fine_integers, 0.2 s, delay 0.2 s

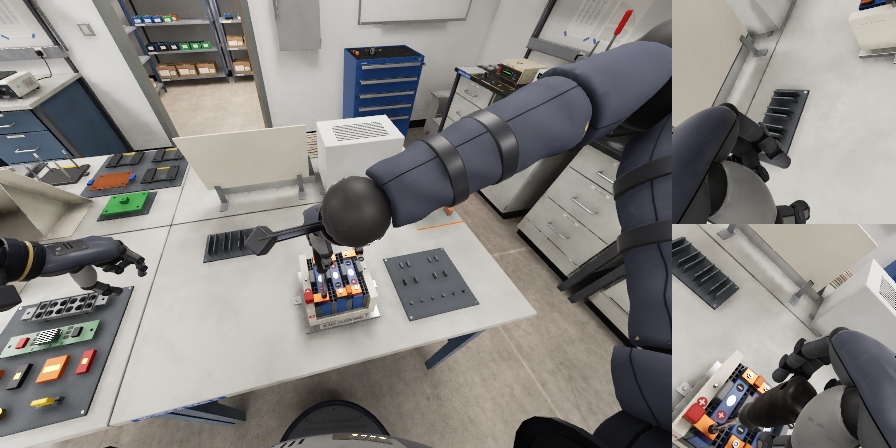R 397 10 304, -1 0 -100, 96 29 -1, 44, tips 15 17 125, 24 76 126, 6 76 126, -10 40 65, -22 40 58. L 390 400 243, 0 0 -100, -82 57 0, 19, tips 15 -23 125, 16 -70 125, 6 -43 74, -10 -40 66, -21 -39 59. Base. Camera 130 -4 675, 67 -4 -74, -5 -100 0
39743,1016,30412,-18660,-25216,116,4412,1457,1722,12463,2408,7632,12554,594,7635,12582,-987,4007,6537,-2178,3957,5812,39000,40046,24280,-14476,27862,-39,1872,1526,-2297,12459,1551,-7022,12541,643,-4316,7381,-981,-3988,6602,-2099,-3917,5939,0,0,0

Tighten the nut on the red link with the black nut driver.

39752,901,30332,-8517,-30219,-9,4410,1471,1662,12463,2407,7573,12551,595,7599,12583,-993,3979,6583,-2155,3954,5839,38957,40059,24270,-14474,27860,-23,1860,1565,-2331,12461,1539,-6991,12539,636,-4368,7386,-987,-3982,6604,-2070,-3920,5943,10,10,0
